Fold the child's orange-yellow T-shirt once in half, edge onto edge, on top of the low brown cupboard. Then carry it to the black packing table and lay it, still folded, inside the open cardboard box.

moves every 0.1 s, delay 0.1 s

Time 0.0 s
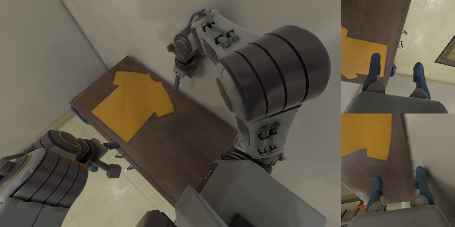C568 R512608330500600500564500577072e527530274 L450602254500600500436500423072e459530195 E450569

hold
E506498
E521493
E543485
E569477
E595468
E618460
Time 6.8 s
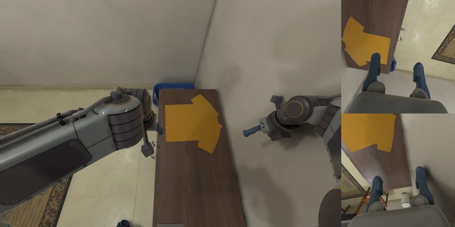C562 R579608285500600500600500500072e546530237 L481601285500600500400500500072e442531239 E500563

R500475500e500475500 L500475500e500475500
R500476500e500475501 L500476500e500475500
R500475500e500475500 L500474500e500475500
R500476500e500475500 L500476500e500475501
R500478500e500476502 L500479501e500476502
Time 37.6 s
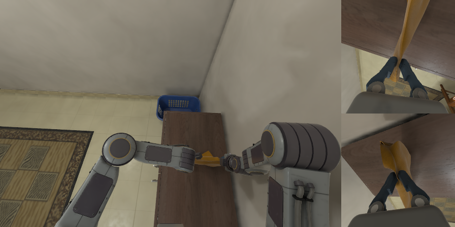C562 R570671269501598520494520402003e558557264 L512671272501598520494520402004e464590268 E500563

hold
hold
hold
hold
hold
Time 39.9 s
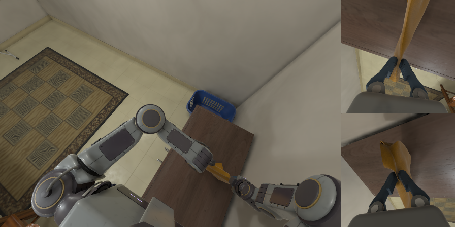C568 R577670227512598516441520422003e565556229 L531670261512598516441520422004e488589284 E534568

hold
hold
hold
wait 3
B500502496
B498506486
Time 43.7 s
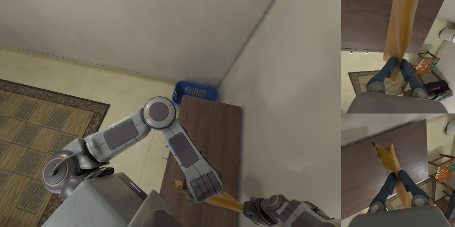C568 R575647204491594467476466409003e548541223 L519647218492594467475466409004e493580282 E537569

R499494494494495501500e498497499 L497494485494495502500
L498497491
hold
hold
hold
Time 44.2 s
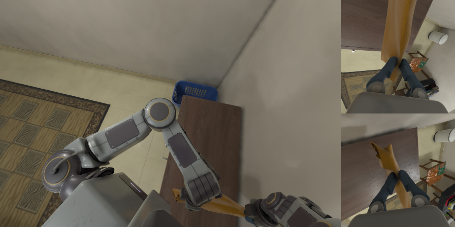C568 R575645202492591460482459410003e547541223 L518645213492591460481460410004e493582282 E537569

hold
hold
hold
hold
hold
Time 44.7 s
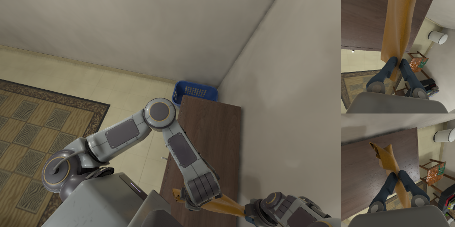C568 R575645202492591460482459411003e547541223 L518645213492592460481460410004e493582282 E537569

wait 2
R501504505 L501504505
R502510511501500500500 L502510510
R504517519502500500500 L504517519501500500500
R505523524503500499500 L505524525503500499500
R506533527505500499500 L506533528505500499500
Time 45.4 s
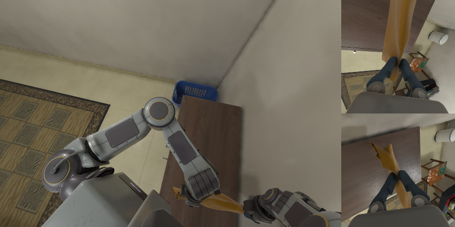C568 R576649206492592461482460410003e550545225 L519649218492592461481460410004e492584284 E537569

R506541528508500498500 L506540528508499498500
R506546527510500498500 L506545527510499498500
R506547528511500498500 L506547528511500497500
R507543533512500497500 L507543533511500497500
R508538539512500497500 L508537539511500497500
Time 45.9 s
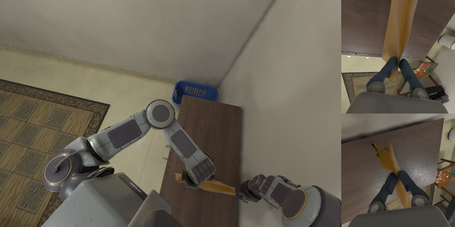C568 R578668219494596473481472406003e560559230 L522668230494596473480472406004e492590284 E537569

R509533544512500497500 L509532544511500497500
R509531546511500497500 L509531546511500498500
R509532545510500498500 L509532545510500498500
R509534543509499498500 L509535542509499498500
R509537540508499498500 L508537540507500498500
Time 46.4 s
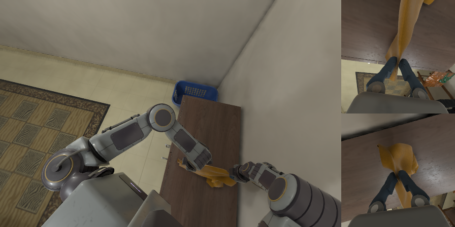C568 R582684238497599488480488403003e564574232 L526684250497599488480488403004e491594284 E537569

R508539537507500498500 L508538537506500498500
R507538534506500498500 L507537534505500498500
R507534531505500499500 L507534530505500498500
R506529526504500499500 L506529525504500499500
R505524522504500499500 L505524521504500499500
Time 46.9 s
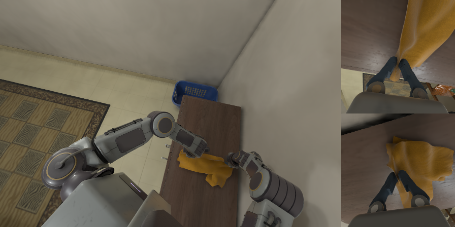C568 R585700254499600497480496402003e564593232 L529700266499600497479497402004e491604280 E537569

R504519517 L504519516
R503514513502500499500 L503514512502500499500
R502508508502500499500 L502508507
R501504504
hold
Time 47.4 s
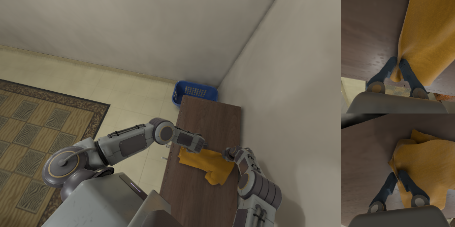C568 R587707260500600500480500402003e563602231 L531707272500600500479500402004e491609277 E537569

hold
hold
hold
R500500500500500500535 L500501501500500500533
R500500501 L500501502
R501500502
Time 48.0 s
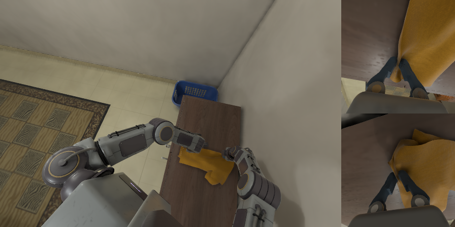C568 R587707260500600500480500402003e563602231 L531707272500600500479500402008e491609277 E537569

R501499503 L501499502
R501498503 L501498503
R500496503 L501495504
R500491503 L500491503
R500487502 L500487502
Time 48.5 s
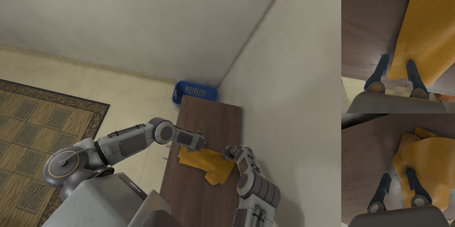C568 R587706262500600500480500402038e563601231 L531706273500600500479500402037e491608278 E537569

R501483501 L500484501
R500482500 L500483499
R500484499 L500484499
R499488498 L500488499
R500493499 L500493499
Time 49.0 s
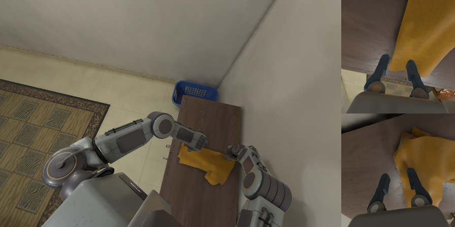C568 R587699262500600501480501402038e564593233 L531699273500600500479500402037e491602282 E537569

L500497499
hold
hold
hold
R501510497500501500500 L502509501500501500500
R502519495500503500500 L504519502500502500500
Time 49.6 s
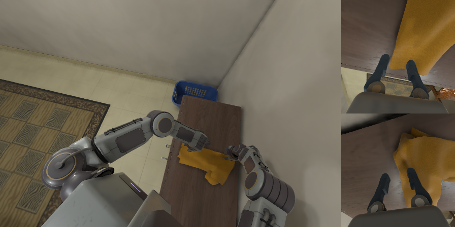C568 R587698262500600500480501402038e564593233 L531698273500600500479500402037e491602282 E537569

R502526495 L503525501
R501525497500502500500 L502525501
R500521499 L501521501501501500500
R500516500 L500516501
L500509500
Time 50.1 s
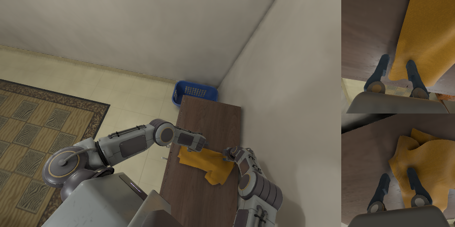C568 R588708260500600500477500403038e564604230 L532708274500600500477500403037e492611274 E537569

R500505500 L500504500
hold
hold
hold
R501504499501500500492 L500503499501500500492
R501503499501500499484 L501503499501500500485
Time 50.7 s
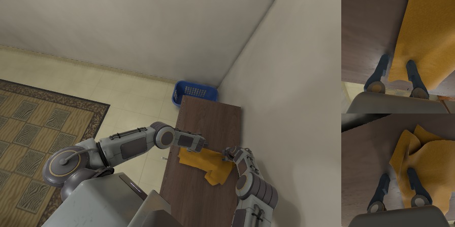C568 R588709260500600499476499403038e564605230 L532709274500600499477499403037e492611274 E537569

R502504499
R502504500502500499480 L501504499501499499478
L501504500
R501504501501499500491 L501504502501499500490
R501504501501499500500 L500504502501500500491
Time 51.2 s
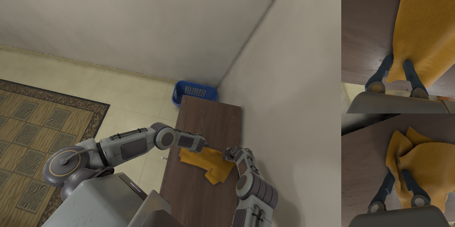C568 R589709260500600499476499403014e564605230 L533709273500600499477499403016e492612273 E537569

R501504500501500500495 L500504501501500500492
R501503499 L501504501501500500491
R501503499 L501504501501500500492
L500504501501500500494
L499503501
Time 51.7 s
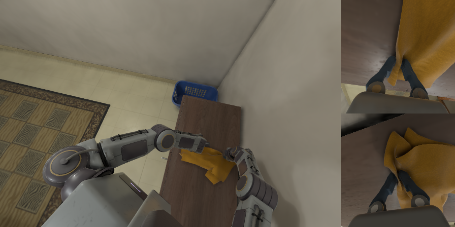C568 R589710260500600500476500403004e564606229 L534709273500600499477499403009e492612271 E537569

L499503500501499499495
hold
L499503501
hold
hold
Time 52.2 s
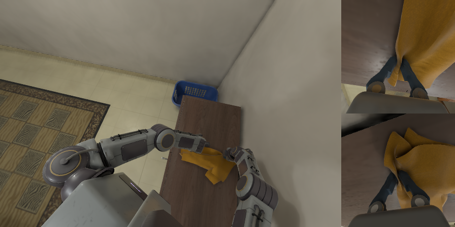C568 R589710260500600500476500403004e564606229 L534710273500600500477500403005e492612272 E537569

R500497497 L498498498
R499491495 L498491496
R498483492 L497483493500500501490
R498475491500500500495 L497475492
R497467490e502457507 L497467491500501500500
R495460489500501500500e499452508 L496460491500502500500
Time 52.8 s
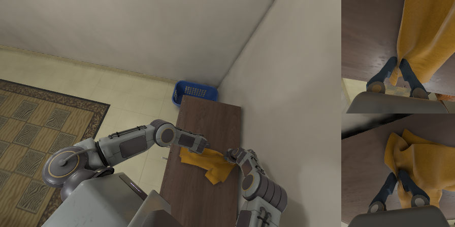C568 R589703257501600501476501403003e566594231 L533703271500600500477500403004e492605278 E537569

R492453489500502500500 L494453493500503500500
R491447489499504501500 L492447495500503501500
R489443490499504501500 L491443498500504501500
R488440490499505501500 L491441500499505501500
R487439491499505501500 L491440502499506501500
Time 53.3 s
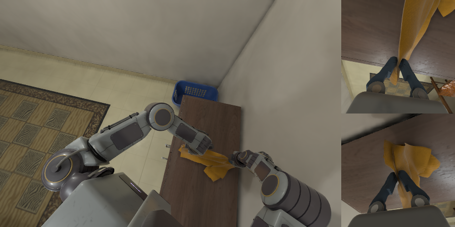C568 R585680252501600501472501404002e563568231 L530680268501600501473501404004e489586288 E537569

R487439493499506501500 L491439504500506501500
R486440497499506501500e478449485 L491439509500506501500
R486441502500506500500 L491440514500506501500
R486442509500507500500 L491442521500506501500e476462510
R487444514499507500500 L492444526500507501500e474466509
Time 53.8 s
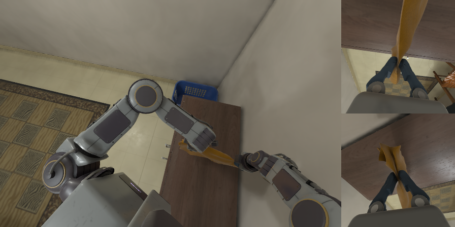C568 R579653251501600501464501407002e553545224 L526653272501600500464501407004e480567293 E537569

R488445517499507501500 L493445529500507501500
R488445519499506501500 L493445531500507501500
R488445520500507501500 L493445531500506500500e476462495
R488445520500507500500 L493446532500506500500e477463491
R487446520500507500500 L494446531500507500500e480463485
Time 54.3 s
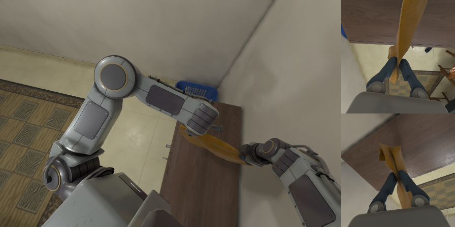C568 R573628259500600500454500411002e544534216 L523628285500600500454501411004e469551293 E537569

R487446520500506500500 L494446531500507501500e484466481
R488446520500506500500 L494446530500507501500e489471479
R488448519500507500500 L495449529500506500500e494474476
R489452518500506501500 L495454527500506500500e498478474
R489457516500505501500 L496458524500505500500
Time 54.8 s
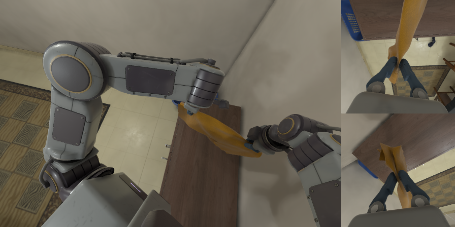C568 R568605267501600501445501416002e539529211 L520604299500600500445500416004e464538284 E537569

R491463513500504500500 L497464520500504500500
R492470511500504500500 L497470517501503500500
R494477509 L498478513501503500500
R496482507499503500500 L498484510
R498489504 L499490506500502501500
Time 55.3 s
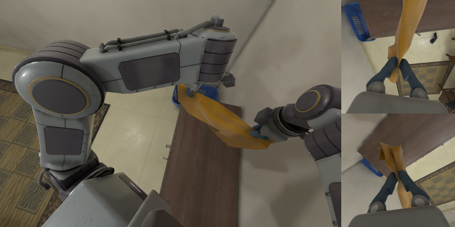C568 R564590272500600501441501420002e538529210 L518590307501600500441500420004e467534276 E537569

R499496502500501500500
hold
hold
hold
hold
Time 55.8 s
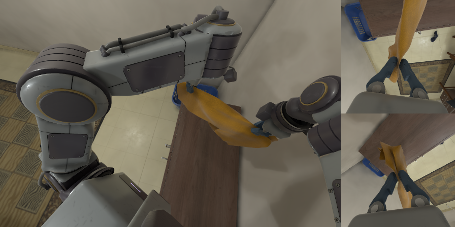C568 R564588273500600500440501420002e538529210 L518588308500600500440500420004e468534275 E537569

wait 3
E491499
E468495
E435490
E405485
E389483
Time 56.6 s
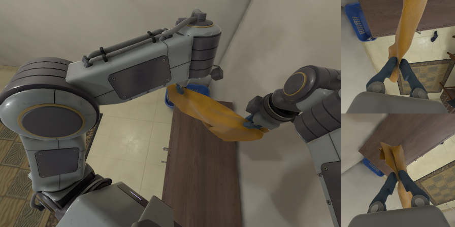C566 R554589286500600500459501409002e543529219 L502589310500600500459500409004e461535266 E524567

E392484
E415487
E449492
hold
hold
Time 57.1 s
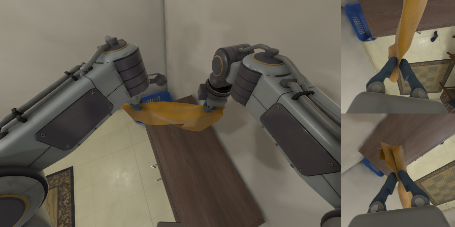C563 R530590302500600501499501400002e547530236 L472589303500600500499500400004e452536246 E501563

hold
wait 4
B500501501
B501503503
L500500500 B503507506
B504510510
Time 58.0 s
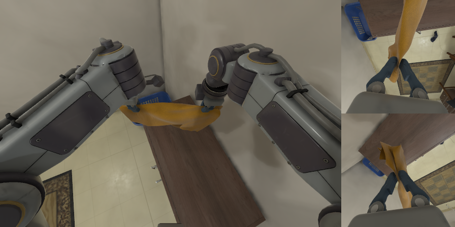C562 R529590302500600501500501400002e546530237 L472589302500600500500500400004e451536246 E500563

B505513514
R500500500 B507517517
B508520519
B509523522
B510526526
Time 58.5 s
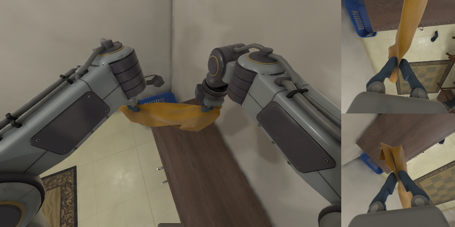C562 R529589302500600501500501400002e545530238 L472589302500600500500500400004e450536246 E500563

B511529529
B512533532
B513536535
B514538538
B515541541
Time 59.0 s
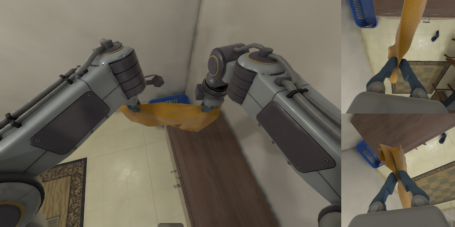C562 R529590302500600500500500400002e544530238 L472589302500600500500500400004e449536246 E500563

B516544543
B517546545
B518549548
B518552551
B519554553
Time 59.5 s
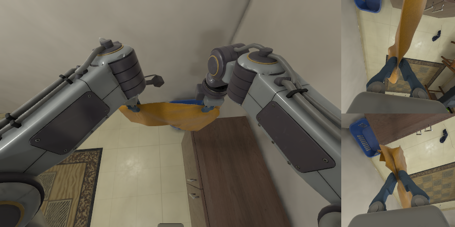C562 R529589302500600500500500400002e543530239 L472589302500600500500500400004e448536246 E500563

B519556555
B520558557
B521560559
B522561560
B522563562
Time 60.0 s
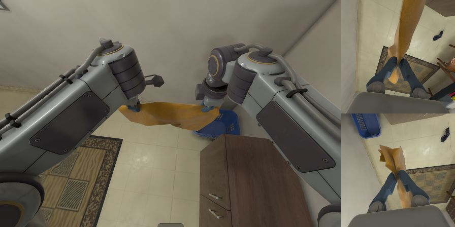C562 R529589302500600500500500400002e543530239 L472589302500600500500500400004e447536246 E500563

B522565564
B522567565
B523568566
B523569567
B523570568
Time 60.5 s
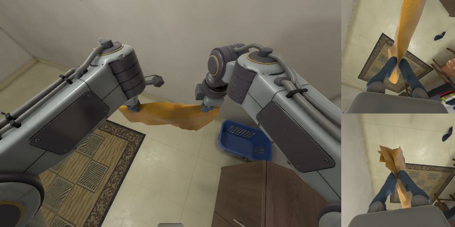C562 R529590302500600500500500400002e542530239 L472589302500600500500500400004e447536246 E500563

B524570569
B524571569
B524571569
B524572570
B524572571
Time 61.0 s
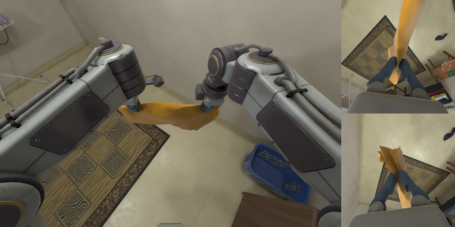C562 R529590302500600500500500400002e542530240 L472589302500600500500500400004e446536246 E500563

B524572570
B524571570
B524571570
B524571569
B524570568
